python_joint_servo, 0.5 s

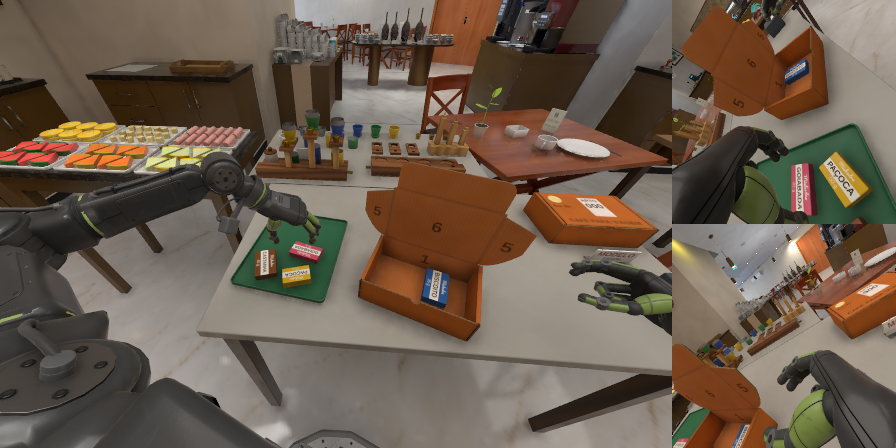R joints 40 69 -47 89 148 -37 -2, 529 -269 953, 2 95 -31, 100 -2 1, 52, tips 15 13 124, 24 81 125, 6 80 125, -10 40 66, -21 39 59. L joints 55 79 -53 115 95 -58 -31, 432 302 917, 15 9 -99, -51 86 0, 71, tips 15 -4 125, 24 -89 125, 6 -90 126, -10 -40 66, -21 -39 60. Torso joints 363. Base. Head 25 42. Camera 97 35 1339, 67 31 -67, 42 -91 0
right.servo_j([0.697, 1.200, -0.821, 1.546, 2.581, -0.645, -0.032])
right.gripper.move(0.052)
right.move_thumb(0.015, 0.013, 0.124)
right.move_index(0.024, 0.081, 0.125)
right.move_middle(0.006, 0.080, 0.125)
right.move_ring(-0.010, 0.040, 0.066)
right.move_little(-0.021, 0.039, 0.059)
left.servo_j([0.967, 1.387, -0.930, 2.014, 1.656, -1.008, -0.540])
left.gripper.move(0.071)
left.move_thumb(0.015, -0.004, 0.125)
left.move_index(0.024, -0.089, 0.125)
left.move_middle(0.006, -0.090, 0.126)
left.move_ring(-0.010, -0.040, 0.066)
left.move_little(-0.021, -0.039, 0.060)
torso.move(0.363)
base.move(0.000, 0.000, 0.000)
head.move(0.435, 0.734)

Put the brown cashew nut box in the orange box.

right.servo_j([0.698, 1.199, -0.822, 1.544, 2.580, -0.646, -0.031])
right.move_thumb(0.015, 0.014, 0.124)
left.servo_j([0.815, 1.645, -1.013, 1.994, 1.827, -0.756, -0.755])
left.move_thumb(0.015, -0.004, 0.124)
left.move_index(0.024, -0.090, 0.125)
head.move(0.432, 0.734)
